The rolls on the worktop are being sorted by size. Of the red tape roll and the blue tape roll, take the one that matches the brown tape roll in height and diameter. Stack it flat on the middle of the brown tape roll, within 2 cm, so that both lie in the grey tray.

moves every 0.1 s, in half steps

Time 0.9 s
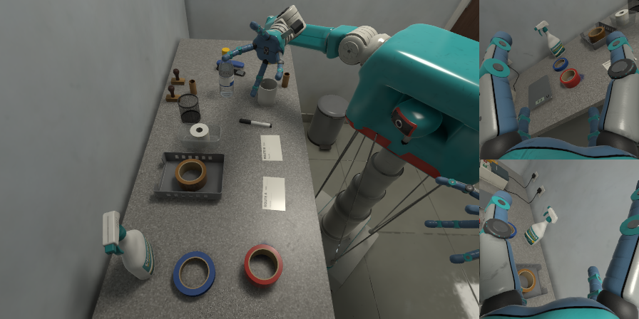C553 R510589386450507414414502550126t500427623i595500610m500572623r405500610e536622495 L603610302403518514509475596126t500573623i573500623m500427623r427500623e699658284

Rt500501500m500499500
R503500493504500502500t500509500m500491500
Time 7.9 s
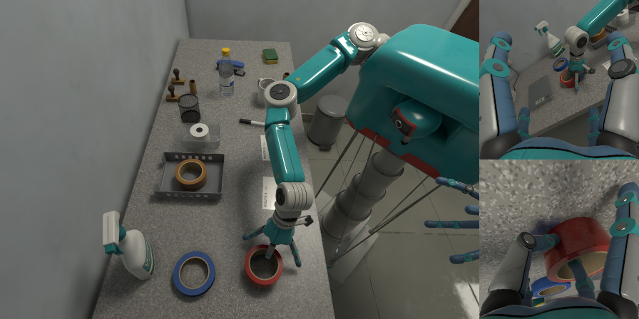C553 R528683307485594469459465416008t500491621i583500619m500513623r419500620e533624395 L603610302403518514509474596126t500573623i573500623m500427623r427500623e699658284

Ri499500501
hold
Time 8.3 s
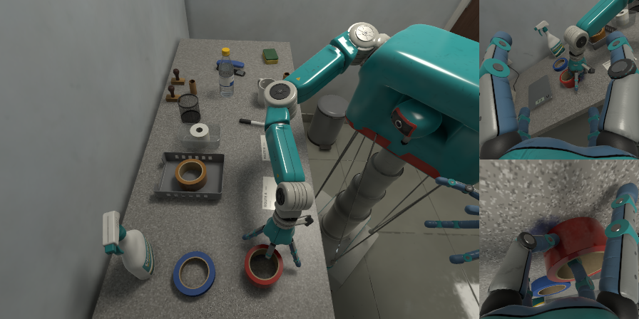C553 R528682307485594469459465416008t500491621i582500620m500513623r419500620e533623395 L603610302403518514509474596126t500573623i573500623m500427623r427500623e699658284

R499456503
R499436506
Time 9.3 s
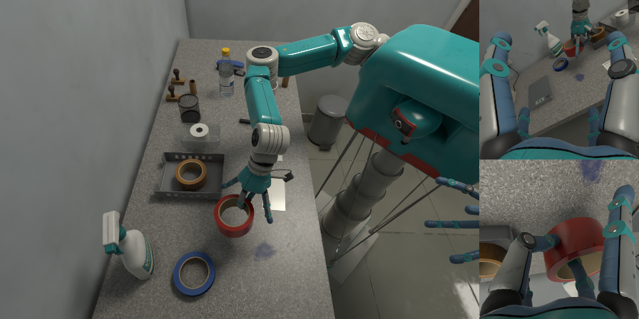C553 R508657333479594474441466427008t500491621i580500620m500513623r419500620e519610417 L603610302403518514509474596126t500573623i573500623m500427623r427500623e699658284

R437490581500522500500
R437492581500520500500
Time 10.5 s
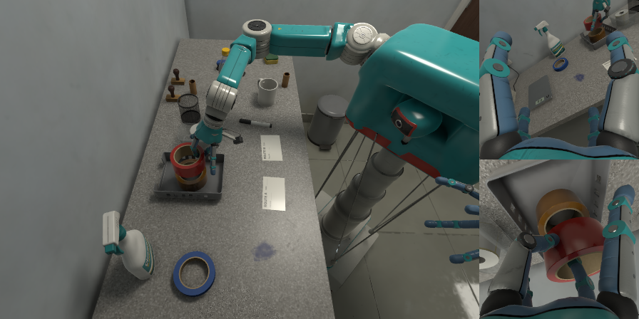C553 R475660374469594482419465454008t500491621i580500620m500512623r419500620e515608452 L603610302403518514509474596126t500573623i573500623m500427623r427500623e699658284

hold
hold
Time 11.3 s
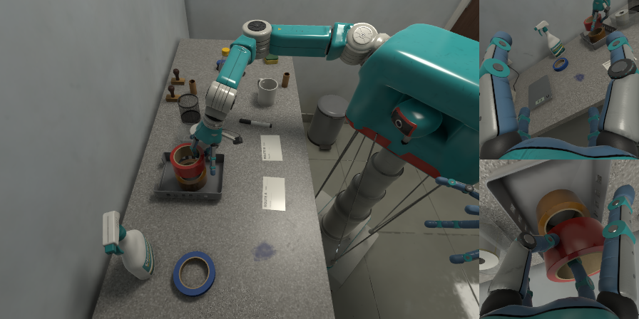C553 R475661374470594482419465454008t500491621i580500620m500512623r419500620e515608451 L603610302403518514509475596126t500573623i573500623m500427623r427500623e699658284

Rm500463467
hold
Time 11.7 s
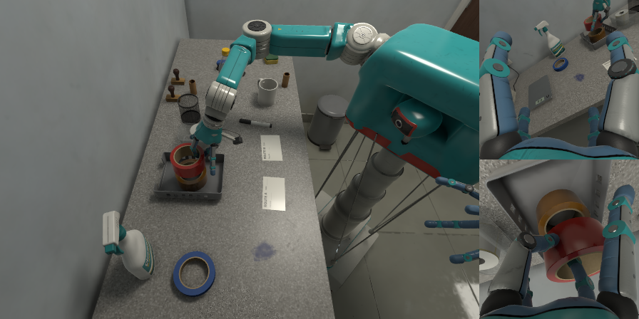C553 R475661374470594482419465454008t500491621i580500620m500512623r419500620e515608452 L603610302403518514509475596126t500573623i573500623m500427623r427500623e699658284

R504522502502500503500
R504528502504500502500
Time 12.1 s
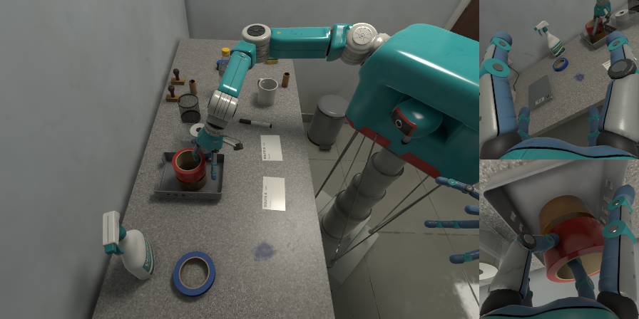C553 R475667374469594485419465453008t500491621i580500620m500512623r419500620e515611450 L603610302403518514509474596126t500573623i573500623m500427623r427500623e699658284

R501516502
R501510502
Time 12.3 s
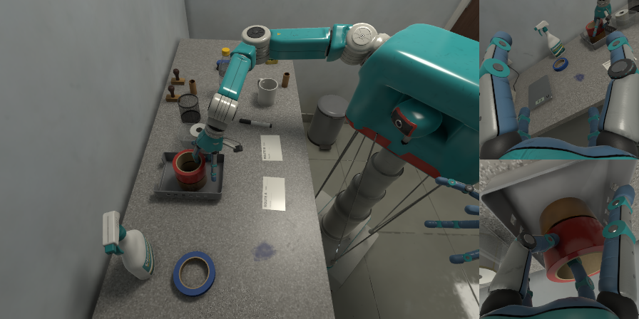C553 R475670374468594485419465453008t500491621i580500620m500512623r419500620e515612450 L603610302403518514509474596126t500573623i573500623m500427623r427500623e699658284

R503506501
hold
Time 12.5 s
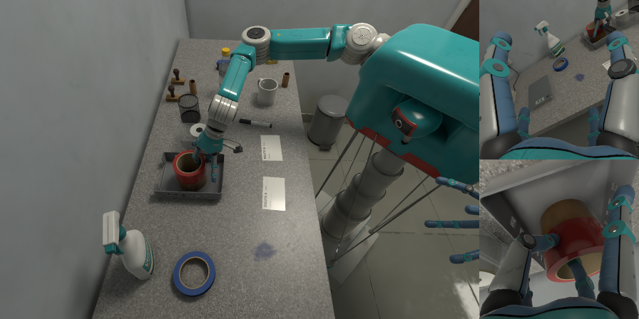C553 R475671374468594485419465453008t500491621i580500620m500512623r419500620e515612450 L603610302403518514509474596126t500573623i573500623m500427623r427500623e699658284

hold
R501496502
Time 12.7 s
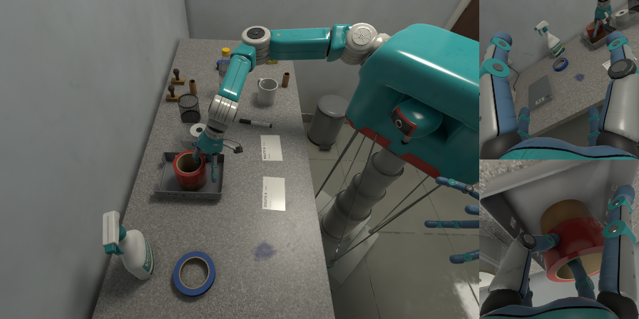C553 R475671374468594485419465453008t500491621i580500620m500512623r419500620e515612450 L603610302403518514509475596126t500573623i573500623m500427623r427500623e699658284

hold
Rt500516490i504500498m500470477r497500498
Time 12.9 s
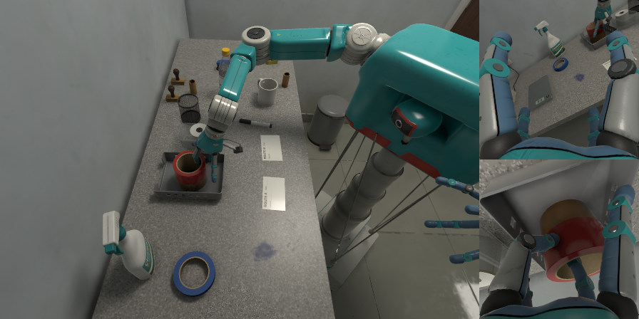C553 R475671374468594485419465453008t500491622i580500620m500512623r419500620e515612450 L603610302403518514509474596126t500573623i573500623m500427623r427500623e699658284

R501498502t500506497i501500499m500488494r499500499
R501500502t500499500i499500500m500501500r499500500
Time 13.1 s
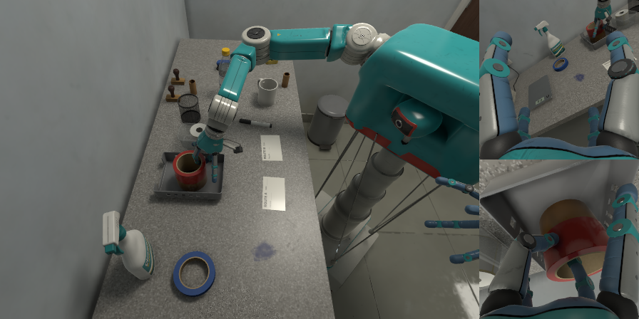C553 R475671374468594485419465453010t500490622i581500620m500513623r420500621e515612450 L603610302403518514509475596126t500573623i573500623m500427623r427500623e699658284

Rt500498500i499500501m500502500
R501502502t500497499m500503499
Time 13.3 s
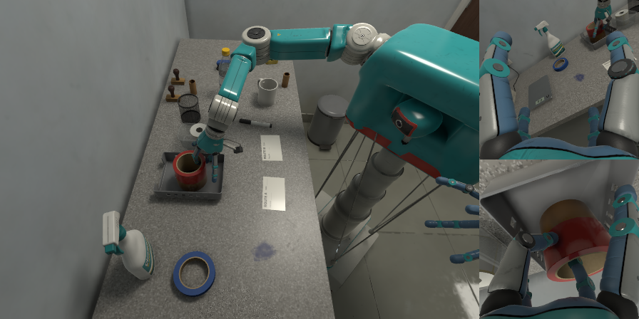C553 R475671374468594485419465453012t500489622i580500620m500515624r420500621e515612450 L603610302403518514509475596126t500573623i573500623m500427623r427500623e699658284

R501500502t500496499m500503499
R501494502t500486501i507500495m500512500r492500495
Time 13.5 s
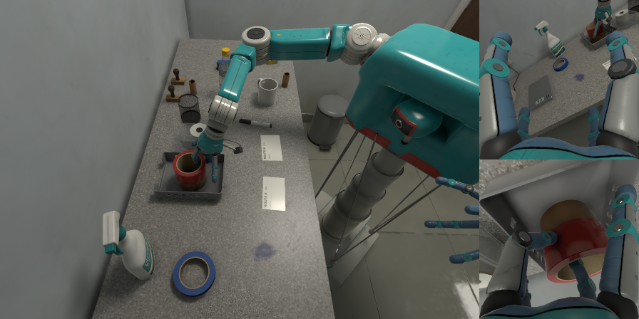C553 R475671374468594485419465453018t500486621i581500620m500517623r419500620e516613450 L603610302403518514509474596126t500573623i573500623m500427623r427500623e699658284

R501486502t500479501i511500492m500519500r492500494
R503478501t500475501i509500494m500523500r493500495
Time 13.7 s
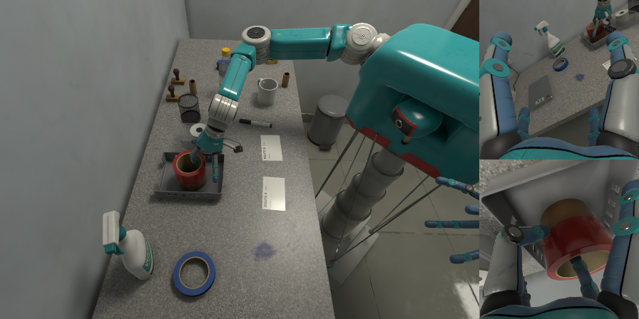C553 R475670375468594485419465453035t500476623i586500617m500525623r414500617e515612450 L603610302403518514509474596126t500573623i573500623m500427623r427500623e699658284

R504464502i509500493r491500493
R508448504i506500495m500510500
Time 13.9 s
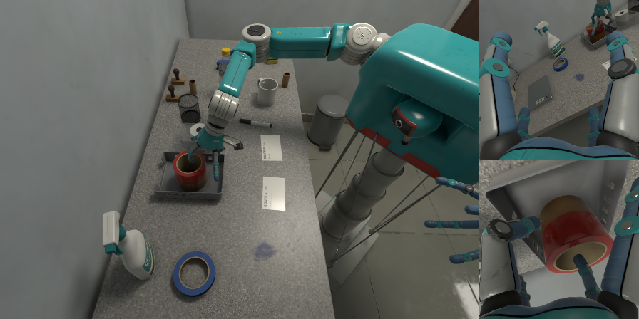C553 R475665375468594485419465453065t500460623i592500612m500539623r410500614e515611451 L603610302403518514509474596126t500573623i573500623m500427623r427500623e699658284

R521432513i504500496
R535424520e502456528
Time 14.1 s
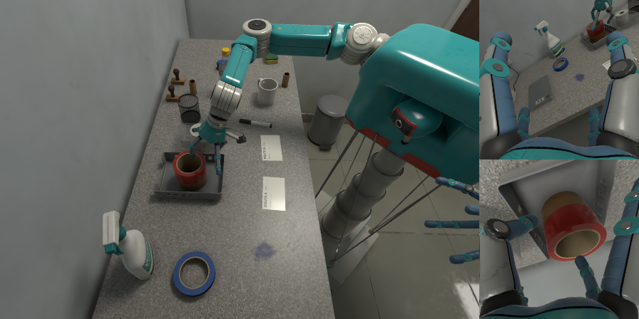C553 R478658376468594485419465453069t500459623i593500612m500541623r406500610e515608453 L603610302403518514509474596126t500573623i573500623m500427623r427500623e699658284

R547428526r498500498
R554438531i502500498
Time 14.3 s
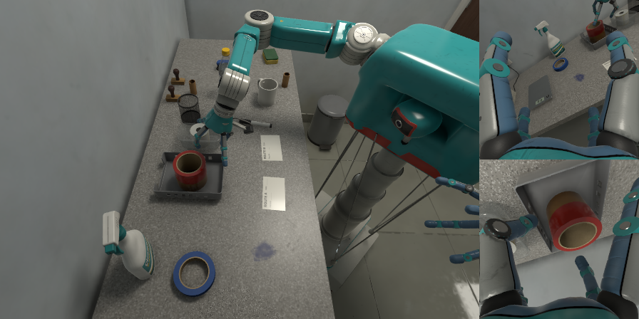C553 R482652378468593485419465453069t500459623i592500612m500541623r405500610e516603457 L603610302403517514509474596126t500573623i573500623m500427623r427500623e699658284

R553454532i502500498r498500498
R545468528i502500498
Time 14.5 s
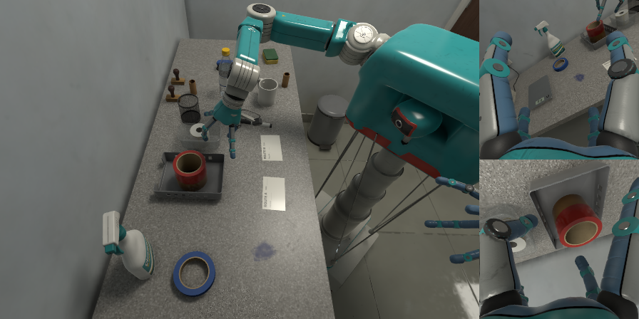C553 R489647382468593485419465453069t500459623i591500613m500541623r406500611e517599461 L603610302403517514509475596126t500573623i573500623m500427623r427500623e699658284

R536478521i502500498
R526486514
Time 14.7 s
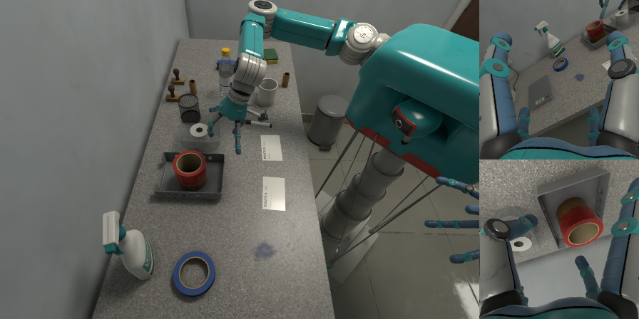C553 R492645384468594485419465453069t500459623i590500614m500541623r405500610e518598464 L603610302403518514509475596126t500573623i573500623m500427623r427500623e699658284

R513492508
Ri504500497
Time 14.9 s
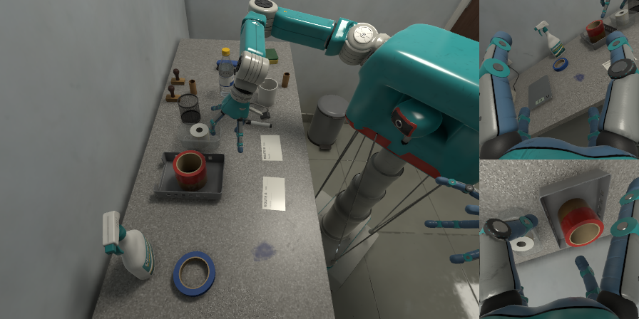C553 R493644385468594485419465453069t500459623i590500614m500541623r405500610e518597465 L603610302403518514509475596126t500573623i573500623m500427623r427500623e699658284

R501498502
hold
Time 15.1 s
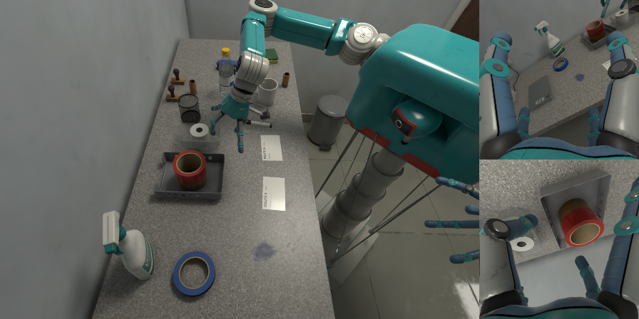C553 R493644385468594485419465453069t500459623i593500612m500541623r405500610e518597465 L603610302403518514509475596126t500573623i573500623m500427623r427500623e699658284

Ri503500497
Ri503500497
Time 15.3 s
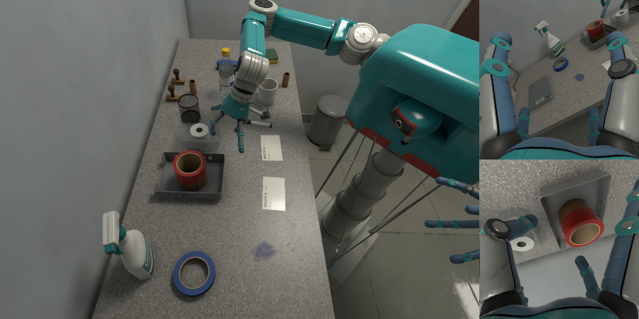C553 R493644385468594485419465453069t500459623i593500611m500541623r405500610e518597465 L603610302403518514509475596126t500573623i573500623m500427623r427500623e699658284

Ri503500497
hold
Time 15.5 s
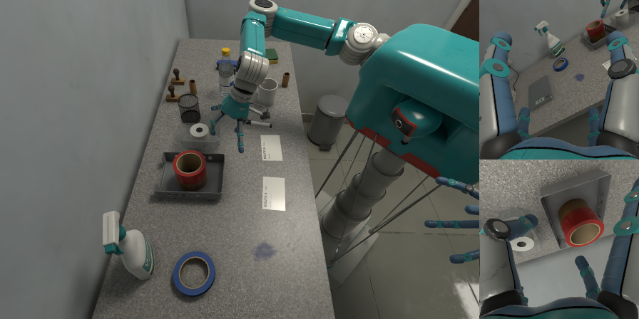C553 R493644385468594485419465453069t500459623i593500612m500541623r405500610e518597465 L603610302403518514509475596126t500573623i573500623m500427623r427500623e699658284

hold
hold
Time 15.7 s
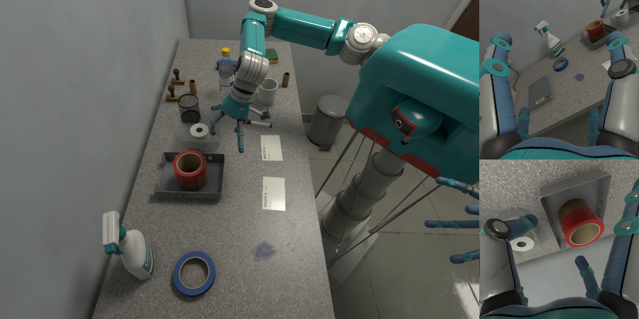C553 R493644385468594485419465453069t500459623i593500611m500541623r405500610e518597465 L603610302403518514509475596126t500573623i573500623m500427623r427500623e699658284

hold
hold
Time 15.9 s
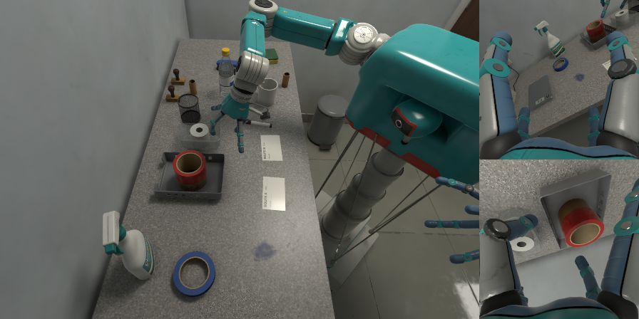C553 R493644385468594485419465453069t500459623i593500611m500541623r405500610e518597465 L603610302403518514509475596126t500573623i573500623m500427623r427500623e699658284

done
